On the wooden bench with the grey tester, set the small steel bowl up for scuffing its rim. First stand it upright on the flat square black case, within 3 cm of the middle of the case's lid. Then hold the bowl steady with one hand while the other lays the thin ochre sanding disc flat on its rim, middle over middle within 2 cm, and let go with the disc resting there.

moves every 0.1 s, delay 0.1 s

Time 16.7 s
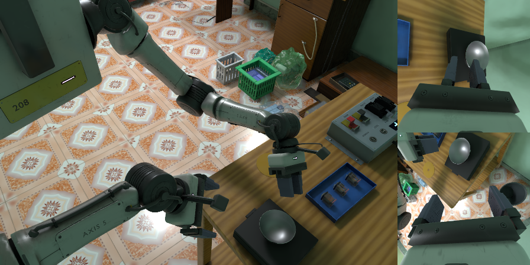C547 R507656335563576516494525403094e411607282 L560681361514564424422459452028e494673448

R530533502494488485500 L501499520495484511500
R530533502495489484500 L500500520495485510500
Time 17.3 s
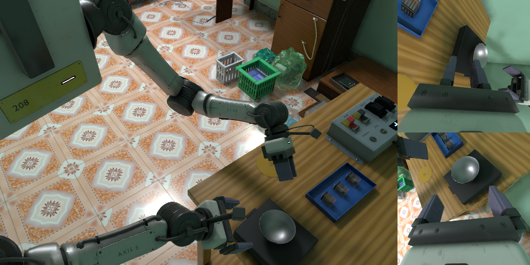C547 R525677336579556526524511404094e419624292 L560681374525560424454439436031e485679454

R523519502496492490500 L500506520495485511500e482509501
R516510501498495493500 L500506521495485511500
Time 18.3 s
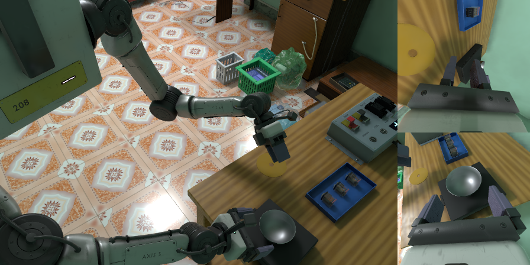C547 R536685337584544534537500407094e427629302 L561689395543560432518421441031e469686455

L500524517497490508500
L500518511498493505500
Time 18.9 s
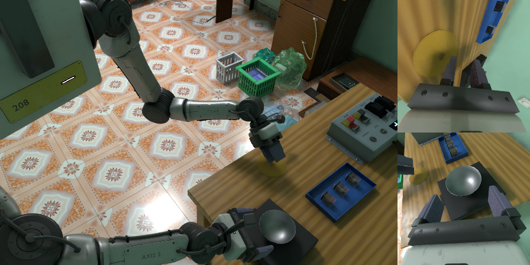C547 R536685337584544533537500407094e427629302 L561699403546562436536421450031e463688454

hold
hold
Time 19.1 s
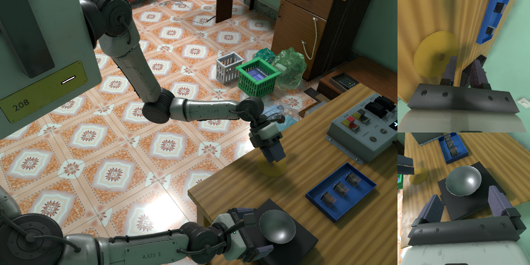C547 R536685337584544533537500407094e427629302 L561699403547562437537421450031e463688454

R504506502 L500505500
R509513504 L501510500
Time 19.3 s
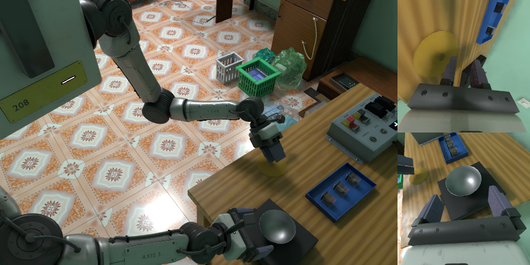C547 R536686337584544533537500407094e427629302 L561699403547562437536421450031e463688454

R514519507 L502514500e499501496
R516519507 L502514500e499500496
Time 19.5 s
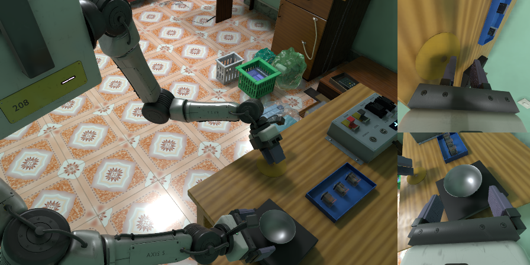C547 R538689338584544534537500407094e429630305 L561702403547562437536421450031e462688454

R515515507 L502511499e499500497
R514510505499500500500 L500507501
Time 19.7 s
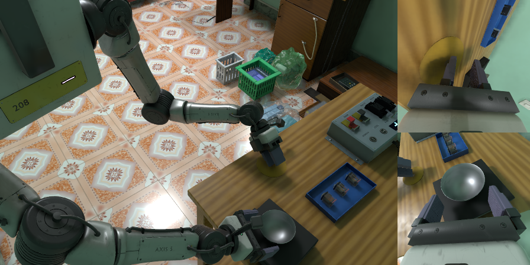C547 R541693339583544534537500407094e433631311 L562704403547562437536421450031e462688453

R513509505 L496504505
R511506504500500500497 L492502510
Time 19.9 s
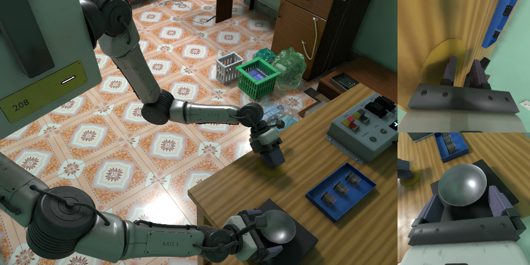C547 R544695340583544534537500407094e436631317 L562705403547561436536421450030e462688453

R506504504500500500496 L489502514
L488502515
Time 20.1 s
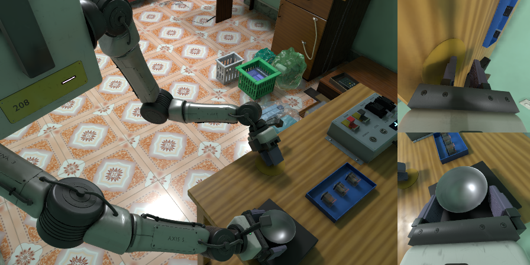C547 R547696341583543534538500407094e438632322 L560705405547561436536421451030e461688454

R499501501500500500497 L488502515
L489502514
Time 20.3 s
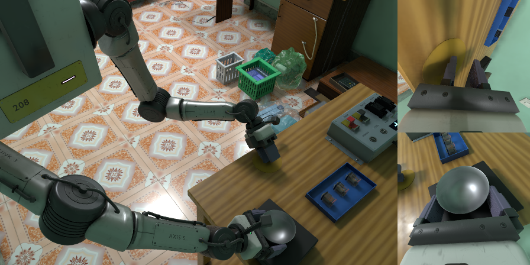C547 R547696341583544534538500407089e439632324 L558705408547561436536421451030e458689457

L488502515
L488502516
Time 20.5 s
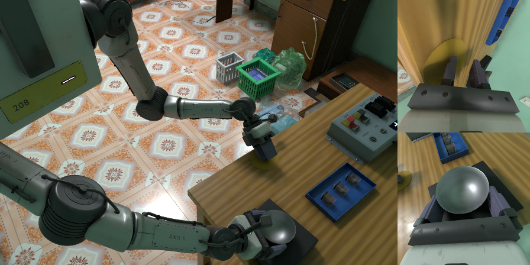C547 R547696341583544534538500407089e439633324 L556705410547561436536421451030e456689459

L489502515
L490501513500501500500
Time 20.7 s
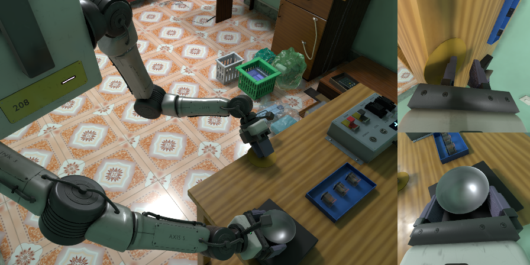C547 R547696341583544534538500407089e439632324 L554705413547561436536421451030e454689461

R500500500 L492494510498501499500
L493487509496500497500
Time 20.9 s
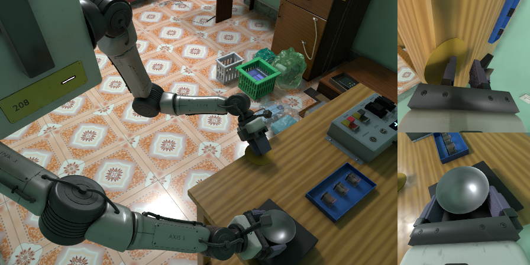C547 R547696341583544534538500407089e439632324 L552705416547561436536421451031e452689463

L491485512492500494500
L488489516490500493500
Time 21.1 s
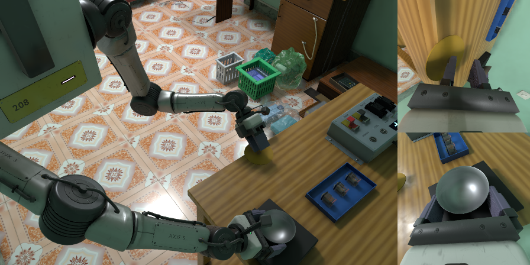C547 R547696342583544534538500407089e439632324 L551702418548557434534418454031e450689465

L488494516491500493500
L492497511493500495500
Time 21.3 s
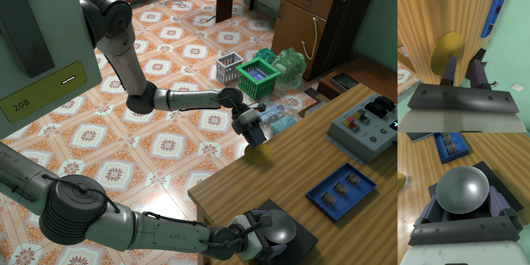C547 R547696341583544534538500407089e439632324 L548700421551550430529413460031e446689467

L496498505496500497500
L499499502
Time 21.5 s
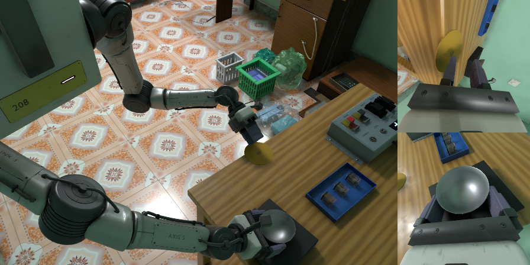C547 R546696342583544534538500407089e439632324 L547700423553545428526411464031e443689468

hold
hold
L497501505497500498500
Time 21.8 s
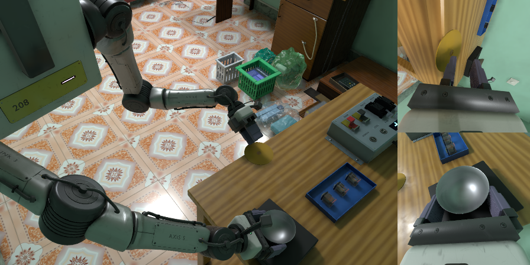C547 R547696341583544534538500407089e439632324 L547699423553544428526410464031e442689469

L494502510494500496500e489501500
L489504517491500494500e481500501
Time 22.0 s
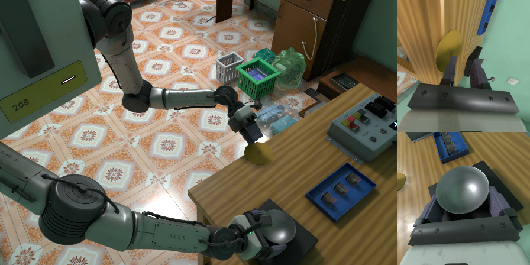C547 R547696341583544534538500407089e439632324 L546699424553543427525410466031e441689469

L487505521488500492500e479500500
L488510518486500490500
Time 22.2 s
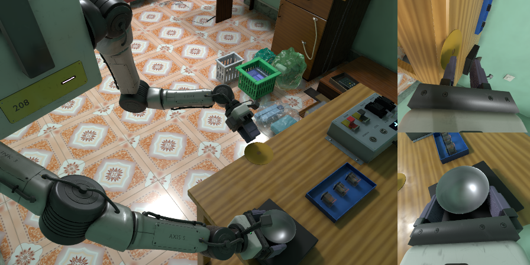C547 R547696341583544534538500407089e439632324 L544700427555536425521407471031e438689469

L492516512485500489500
L496519506486500489500
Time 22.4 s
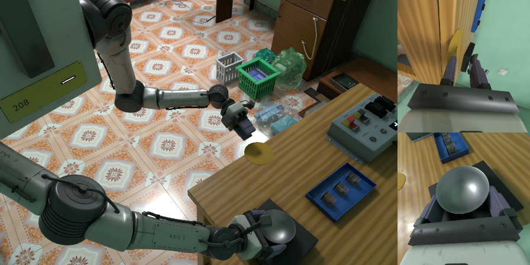C547 R547696342583544534538500407089e439632324 L542702431557525421515403480031e434689468

L499518502487500490500
L503513496491499493500
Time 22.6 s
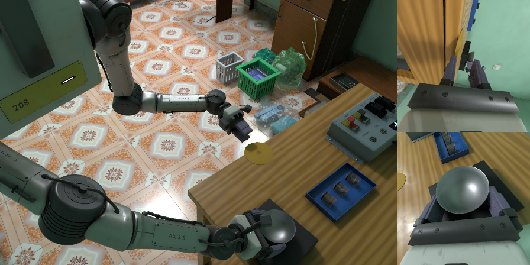C547 R547696341583544534538500407089e439632324 L541706433558512420507401491031e433690465

L506508491495499496500
L508504488498500498500
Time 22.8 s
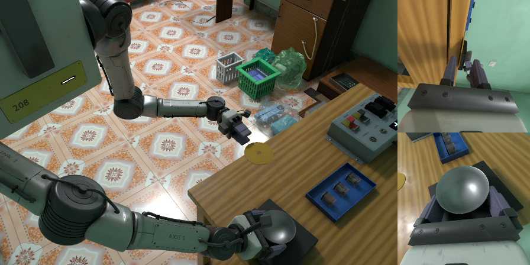C547 R547696341583544534538500407089e439632324 L541709433559502419502400498031e434691461

L508501489
L506500493
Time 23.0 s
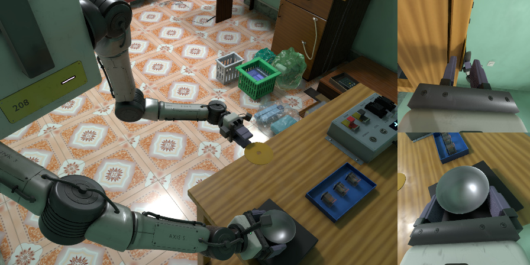C547 R547696341583544534538500407089e439632324 L542710430559500419500400500031e436691459

hold
hold
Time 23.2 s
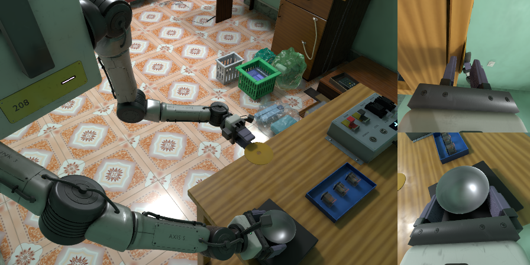C547 R547696341583544534538500407089e439632324 L544710428559500419500400500031e437691458

L500500501500500500469
hold
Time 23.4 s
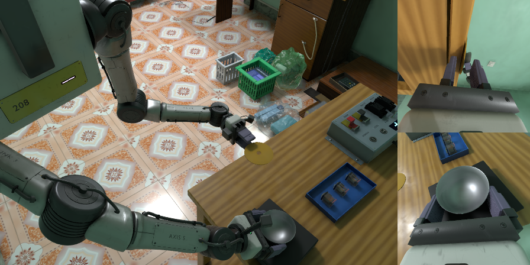C547 R547696341583544534538500407089e439632324 L544710428559500419500400500031e437691458

hold
hold
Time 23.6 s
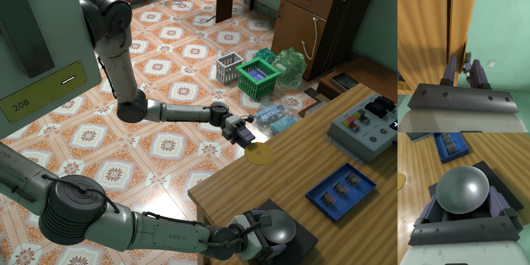C547 R547696341583544534538500407089e439632324 L544710429559500419500400500030e438691458

hold
hold
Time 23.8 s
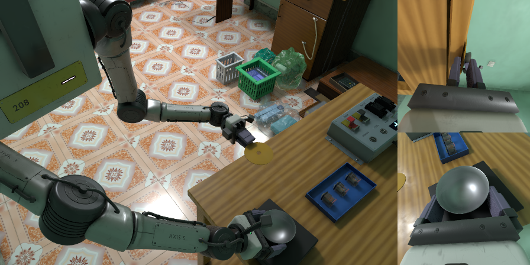C547 R547696341583544534538500407089e439632324 L544710429559500419500400500012e438691458

hold
hold
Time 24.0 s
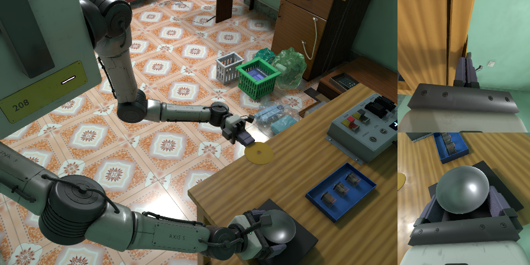C547 R547696341583544534538500407089e439632324 L544710429559500419500400500001e438691458

L500499499
L500493499
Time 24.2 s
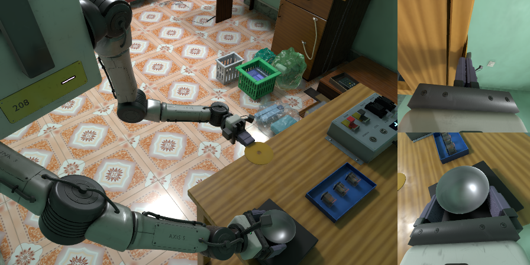C547 R547696341583544534538500407089e439632324 L544710429559500419500400500001e438691458

L500486499
L501478499
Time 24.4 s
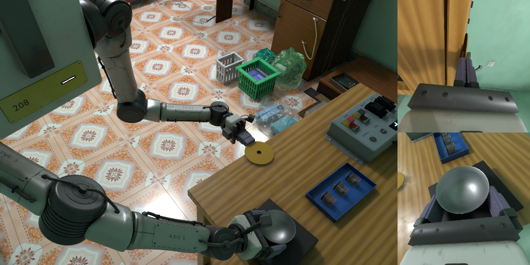C547 R547696341583544534538500407089e439632324 L544708428559500419500400500001e437691458

L503472496e498499502
L507468492e502500500
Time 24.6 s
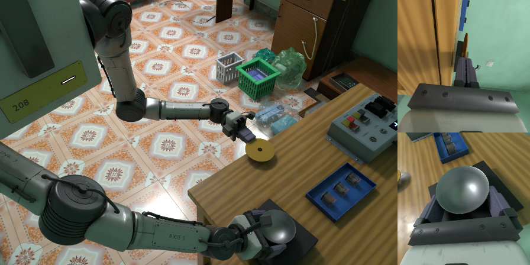C547 R547696341583544534538500407089e439632324 L544703428559500419500400500001e436691459

L509470488
L508477490
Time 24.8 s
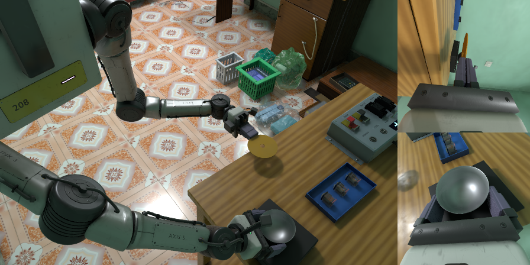C547 R547696342583544534538500407089e439632324 L546697426559500419500400500001e437691459

L505484493
L502492497
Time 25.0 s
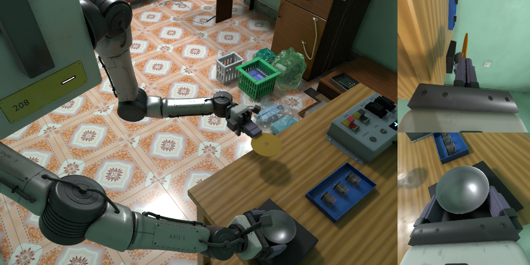C547 R547696341583544534538500407089e439632324 L547692424559500419500400500001e438691459

hold
hold
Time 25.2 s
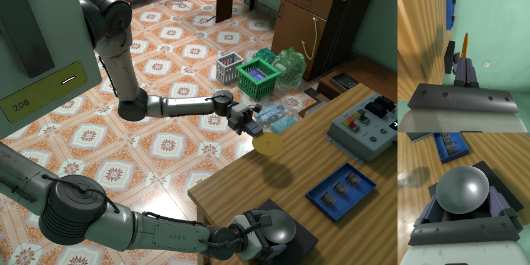C547 R547696341583544534538500407089e439632324 L548691423559500419500400500001e438691460

L502496494499503500500
L504491488500506500500
L506485479500511500500
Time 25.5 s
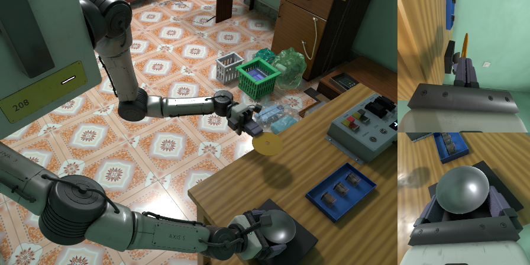C547 R546696341583544534538500407089e439632324 L548691423558500419500400500001e439691460

L508481472500514500500
R500500500 L509481466500517500500
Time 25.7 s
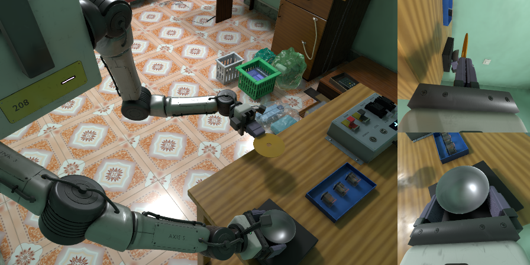C547 R547696341583544534538500407089e439632324 L549688419552500415500400500001e443690461

L510484464500518500500
L510489463500518500500e540493492
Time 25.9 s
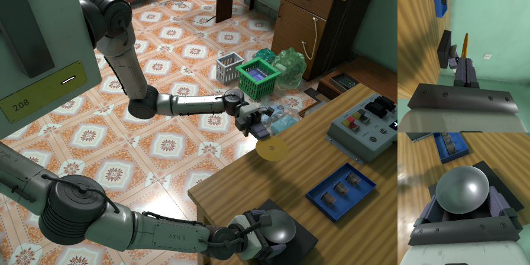C547 R547696342583544534538500407089e439632324 L551684412542500409500400500001e450690462

L510493462500518500500e541492488
L510496461500519500500e542490486
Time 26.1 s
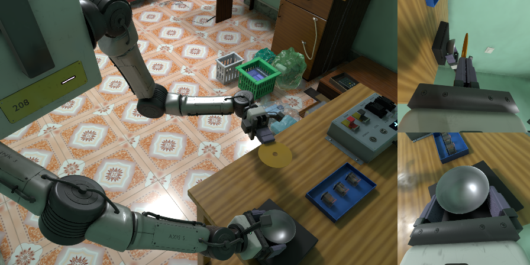C547 R547696341583544534538500407089e439632324 L553681404530500405500400500001e458688461

L510499462500519500500e542488484
L510500463500518500500
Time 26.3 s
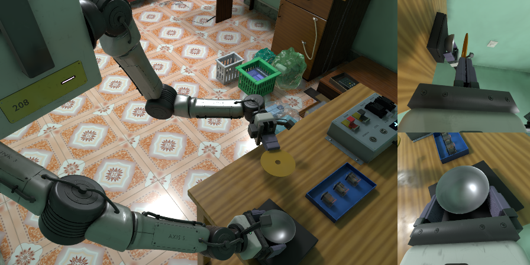C547 R546696341583544534538500407089e439633324 L555681396517500401500400501001e467686458

L510501462500518500500
L510501462500518500500
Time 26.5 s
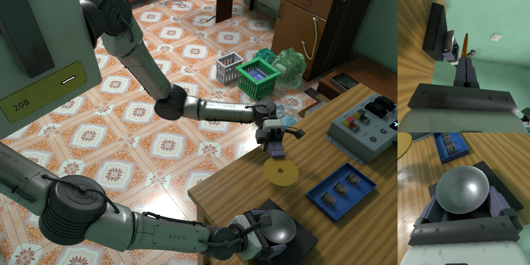C547 R547696341583544534538500407089e439632324 L557681389504499400500400501001e475683454

L510501462500518500500
L508502460501517499500
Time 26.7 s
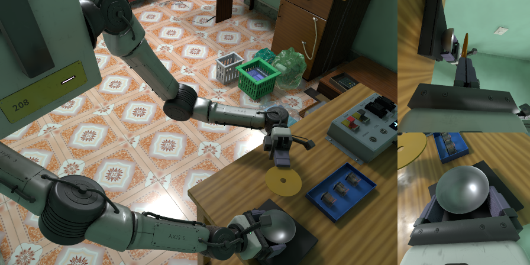C547 R546696341583544534538500407089e439633324 L559681381491499400500400501001e484679449

L503504458501517499500
L496506459501514500500
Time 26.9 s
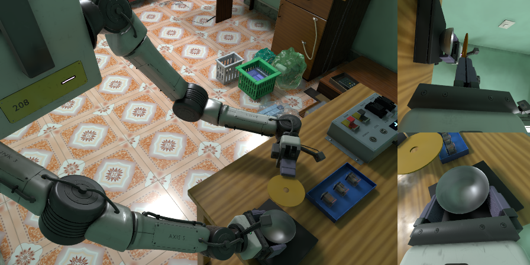C547 R547696341583544534538500407089e439633324 L561681373478499402500400501001e493674442

L491508462500511500500
L490509471500507500500
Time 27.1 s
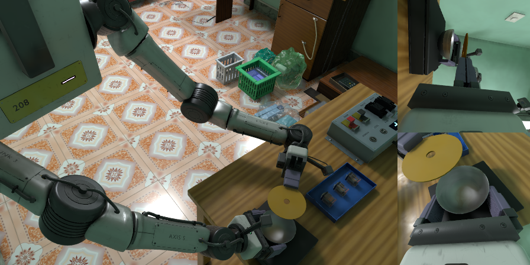C547 R547696341584544534538500407089e439633324 L560682364468499405500400501001e499668435

L492507482500504500500
L496504491501502500500
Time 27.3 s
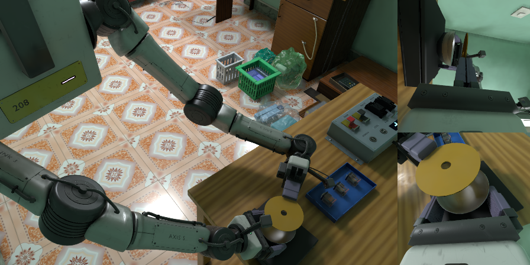C547 R547696341583544534538500407089e439632324 L558684357462499407500400501001e502664430

L498501496
hold
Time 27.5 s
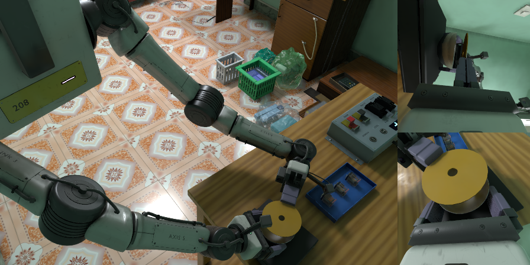C547 R547696341583544534538500407089e439632324 L557685355461499408500400501001e502664428

hold
hold
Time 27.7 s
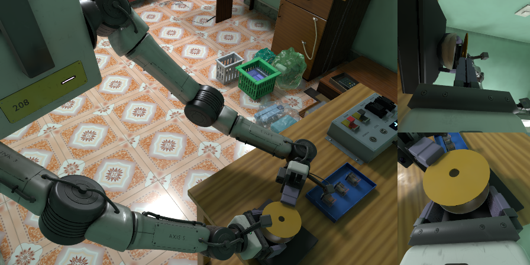C547 R547696341583544534538500407089e439632324 L557685355460500408500400500001e502664428

L502506499
L504512498501500499500
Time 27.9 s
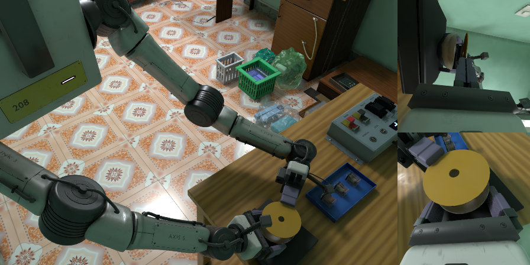C547 R546696341583544534538500407089e439632324 L557685355461500408500400500001e502664428

L503512497
L501509498501500499515
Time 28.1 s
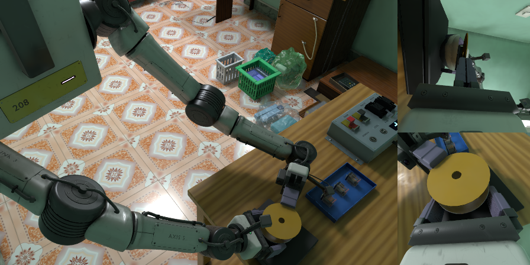C547 R546696342583544534538500407089e439632324 L557687354461500408499400500001e504662426

L500506499
hold
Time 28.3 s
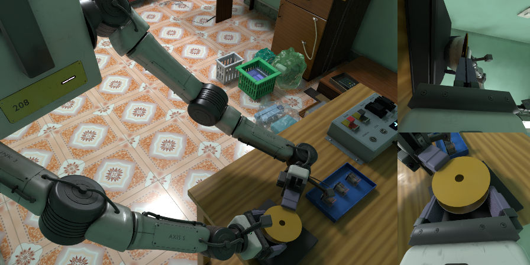C547 R547696341583544534538500407089e439632324 L558689354460501408499400499001e505660425

hold
L500500500
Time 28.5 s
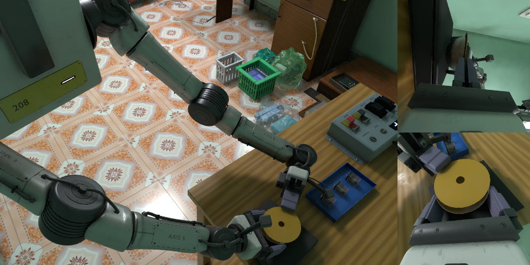C547 R546696341583544534538500407089e439632324 L558690354461501408499400499008e505659425

hold
L500500501
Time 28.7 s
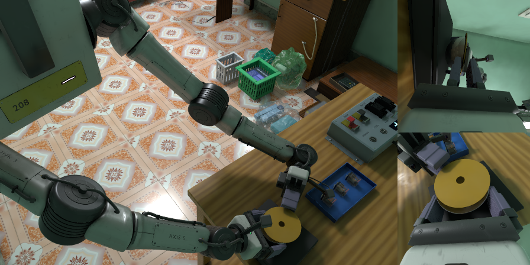C547 R547696341583544534538500407089e439632324 L558690354461501408499400499016e505659425

L504500508
L508499517
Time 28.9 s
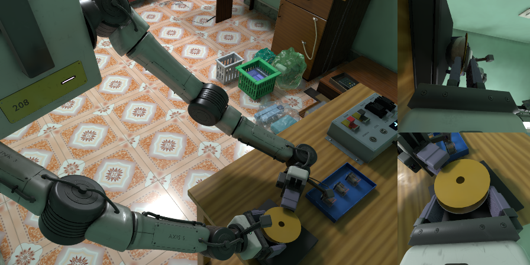C547 R546696341583544534538500407089e439632324 L558690354461502408499400499016e505660425

L511492526
L513484530500500500540
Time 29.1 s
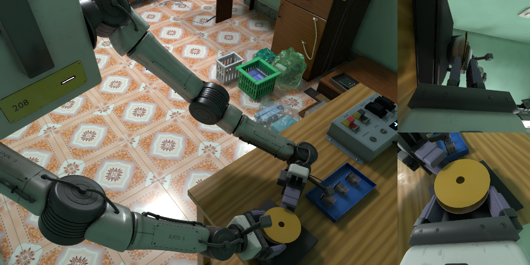C547 R546696341583544534538500407089e439632324 L559690357461501408499400499016e506659426

L514476533500500500540e501504520
L514472532500500500540
